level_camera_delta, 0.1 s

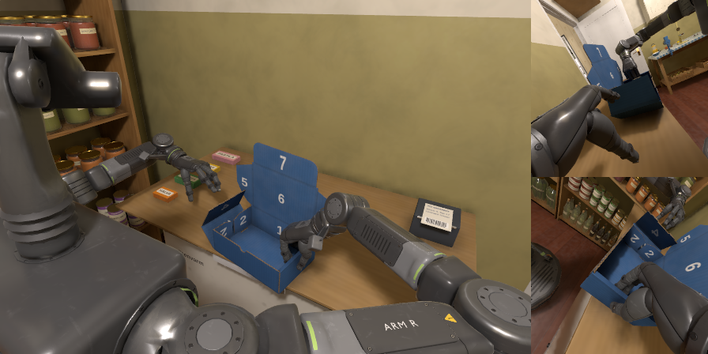R 76 557 554, 0 100 0, -82 0 57, 6, tips 15 32 125, 24 54 126, 6 53 125, -10 41 61, -21 40 56. L -193 511 801, 38 82 -44, -77 54 34, 96, tips 15 12 123, 24 -106 124, 6 -106 125, -9 -40 66, -21 -39 60. Base. Camera 1469, 0 49 87, 100 -1 0

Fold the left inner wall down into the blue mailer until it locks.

R500500500500500500494t500506498i499495498m500498499r500500500l500500500 L493498495522517492500t500500500i500500500m500500500r500501501l501499501 B500500500
